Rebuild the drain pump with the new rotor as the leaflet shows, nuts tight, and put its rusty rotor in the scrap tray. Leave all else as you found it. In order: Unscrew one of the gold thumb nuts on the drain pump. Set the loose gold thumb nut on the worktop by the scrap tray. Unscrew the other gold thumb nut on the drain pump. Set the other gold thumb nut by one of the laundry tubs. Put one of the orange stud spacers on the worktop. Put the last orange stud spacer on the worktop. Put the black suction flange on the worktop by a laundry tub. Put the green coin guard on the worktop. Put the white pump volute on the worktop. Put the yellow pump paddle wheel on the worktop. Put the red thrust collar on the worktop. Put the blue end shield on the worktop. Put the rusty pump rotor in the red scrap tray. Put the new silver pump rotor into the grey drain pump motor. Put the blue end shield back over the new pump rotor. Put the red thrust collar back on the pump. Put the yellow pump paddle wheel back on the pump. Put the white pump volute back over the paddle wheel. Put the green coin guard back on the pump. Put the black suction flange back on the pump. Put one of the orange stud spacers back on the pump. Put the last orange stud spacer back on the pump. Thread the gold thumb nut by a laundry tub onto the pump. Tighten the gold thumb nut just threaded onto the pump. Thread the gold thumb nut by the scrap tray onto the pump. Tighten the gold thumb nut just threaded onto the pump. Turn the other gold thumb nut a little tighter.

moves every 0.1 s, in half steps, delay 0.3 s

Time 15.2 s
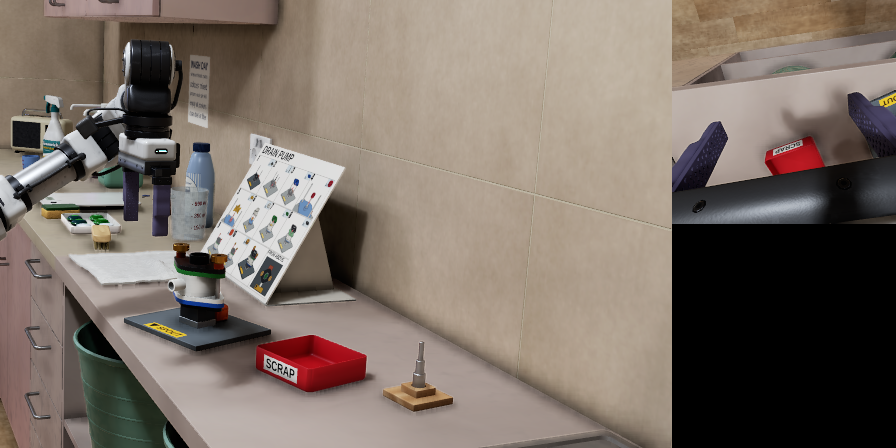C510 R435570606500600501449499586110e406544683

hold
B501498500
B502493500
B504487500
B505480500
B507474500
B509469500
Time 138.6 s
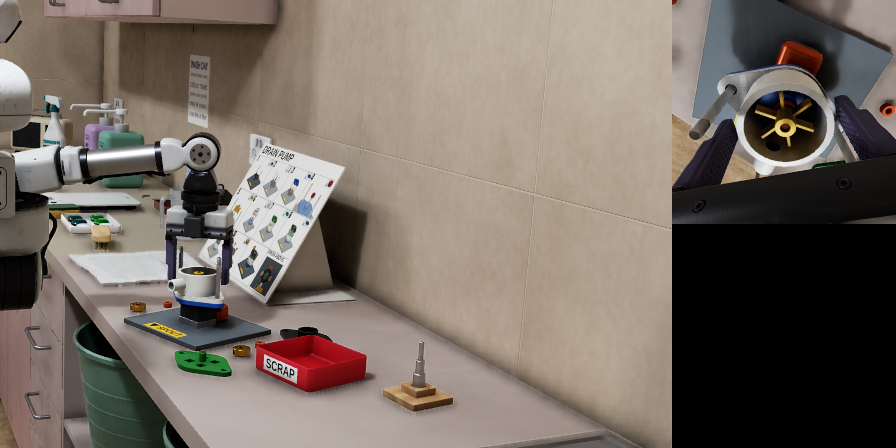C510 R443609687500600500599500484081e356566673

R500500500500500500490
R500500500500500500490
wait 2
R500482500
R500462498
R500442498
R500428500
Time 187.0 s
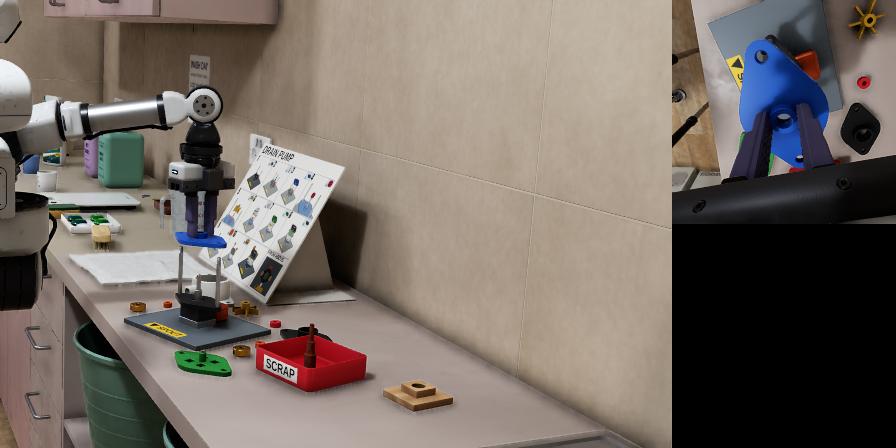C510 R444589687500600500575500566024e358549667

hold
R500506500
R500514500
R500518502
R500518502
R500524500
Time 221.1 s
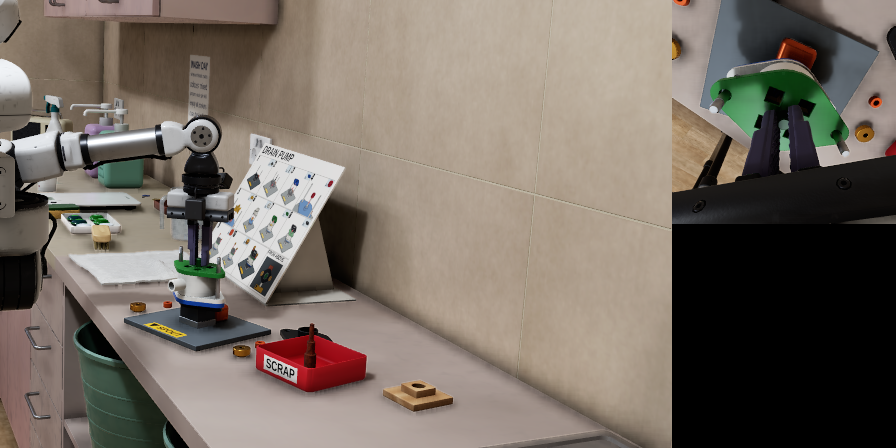C510 R444601687500600500599500485010e357561672

hold
hold
hold
hold
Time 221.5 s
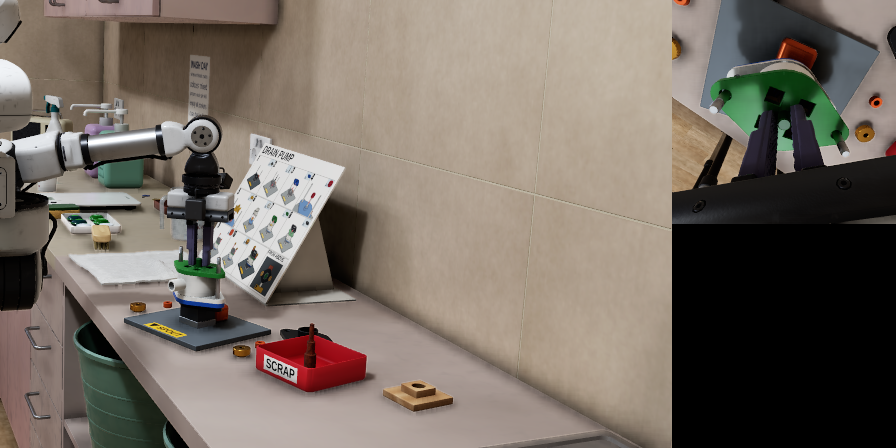C510 R444602687500600500599500485021e357561672

hold
R502482500
R502464500
R506454499
R514454497500500500526
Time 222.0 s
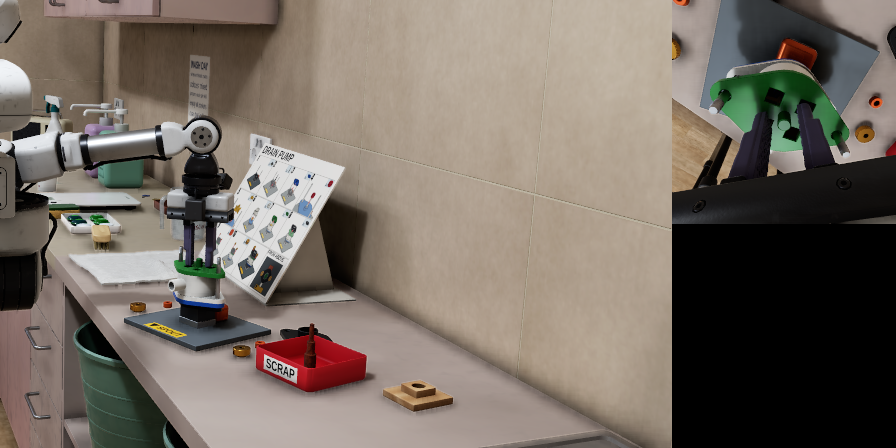C510 R444601687500600500599500485025e357561672

R537474493
R564500490
R583516487
R595522482
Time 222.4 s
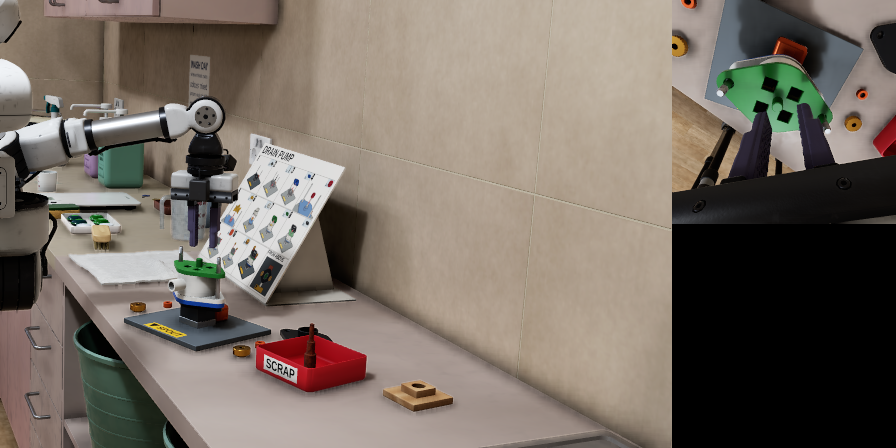C510 R446592687500600500599500485025e360557671

R600522481
R600524481
R597532482
R591542483e586524505
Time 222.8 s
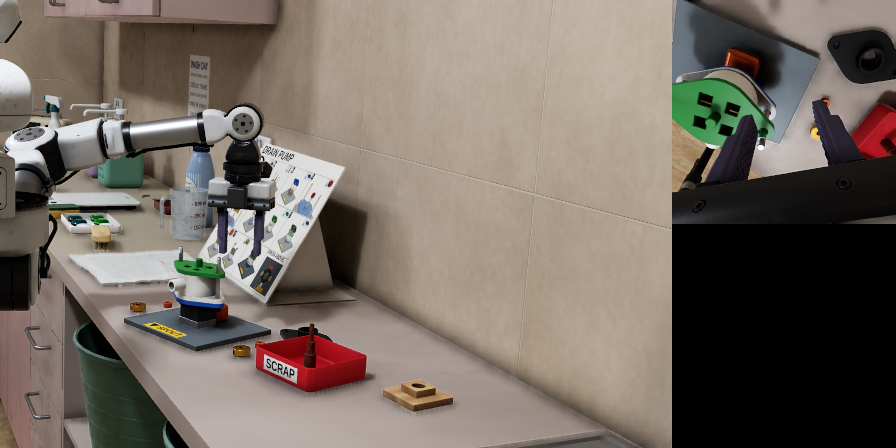C510 R465595683500600500599500485051e375555675

R579558486
R565574490
R546580493
R528578495
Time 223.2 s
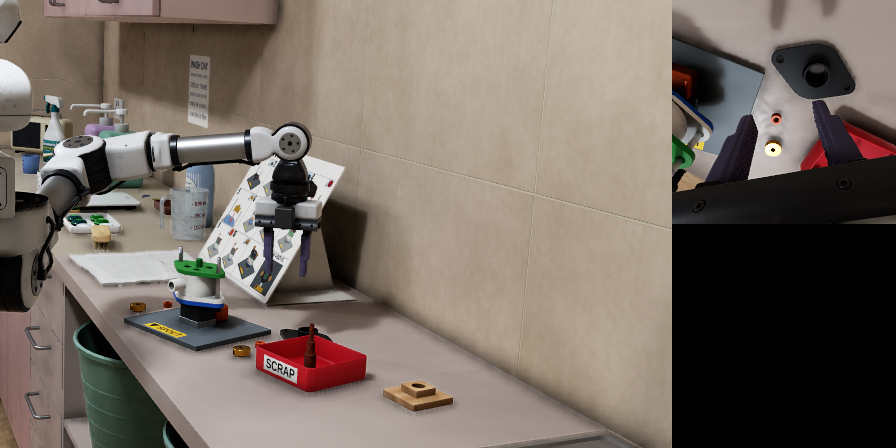C510 R485603680500600500599500485051e395558676

R512560497
R502538500
R500518500
hold
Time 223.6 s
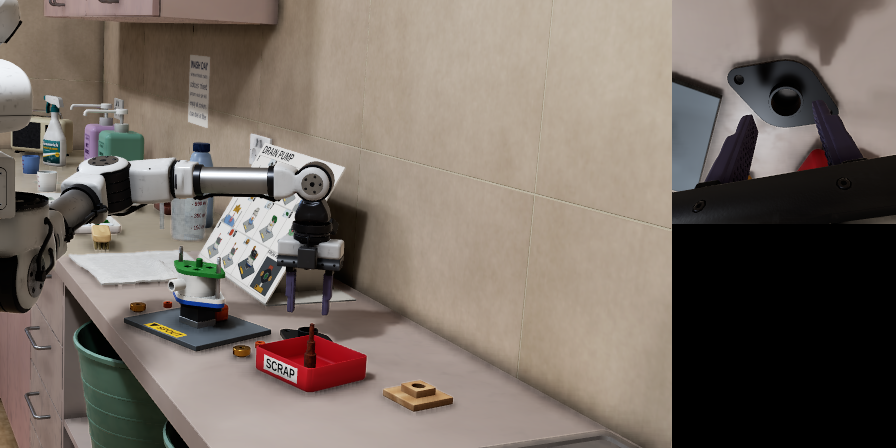C510 R494620678500600500599500485051e404566677

hold
hold
R499510502
R500522500
R500524500
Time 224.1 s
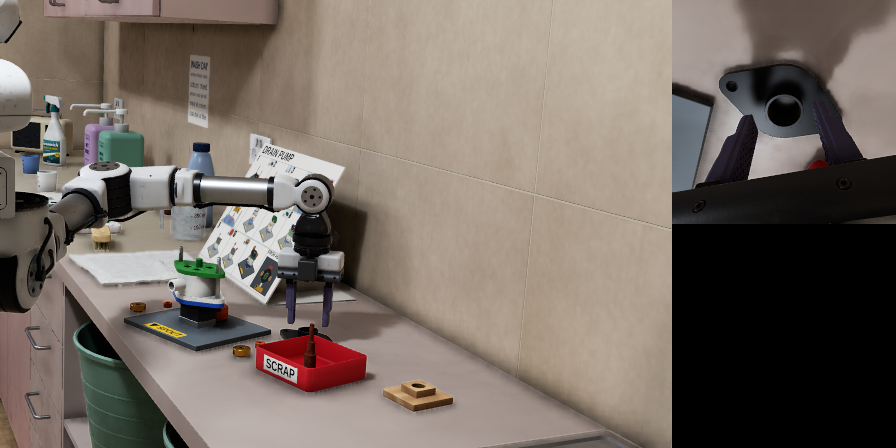C510 R494624678500600500599500485051e404568677

R500520500500500500460
R500512500500500500460
R500506500500500500460
hold
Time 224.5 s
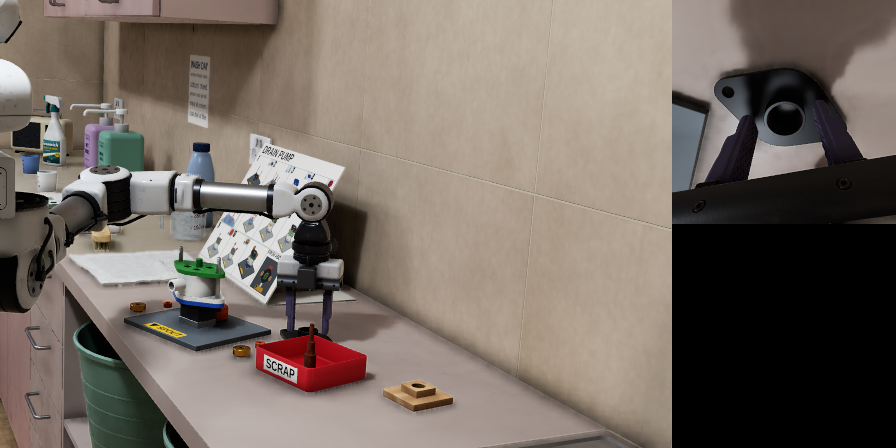C510 R494628678500600500599500485051e404570678

hold
R500500500500500500462
hold
hold
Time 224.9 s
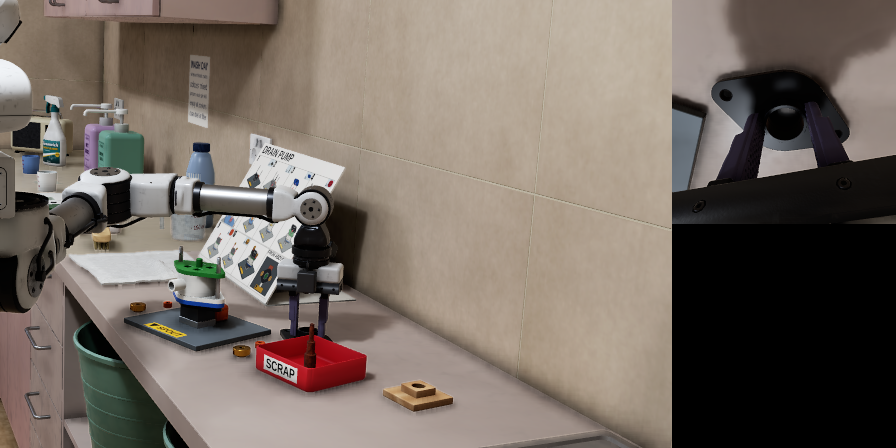C510 R494629678500600500599500485036e404571678

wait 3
R500492500
R500480500
R500458500
R500438500
R498418500
R496406499
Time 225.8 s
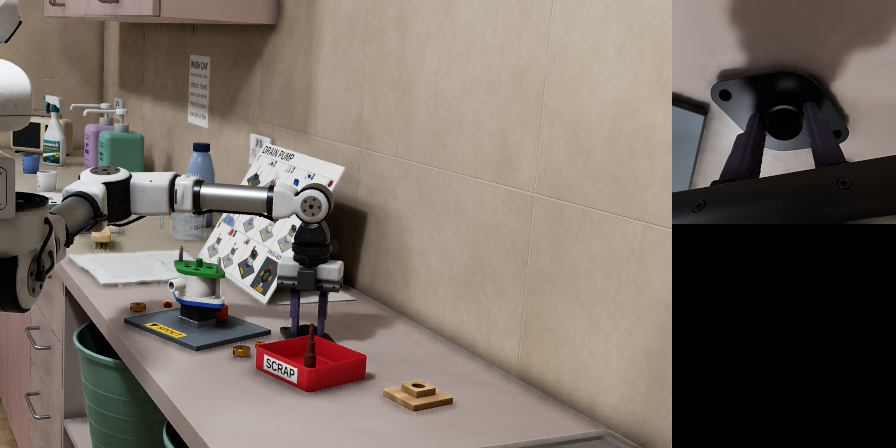C510 R494627678500600500599500485035e404570678

R482404502
R465410507
R441426511
R423444513
